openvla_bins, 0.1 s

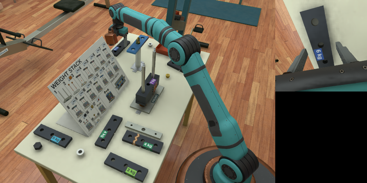R -118 -322 1552, 1 71 71, 88 33 -34, 74. Base. Camera 914, 0 -71 -71

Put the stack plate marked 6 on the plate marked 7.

128 132 133 128 128 128 173 128 128 128
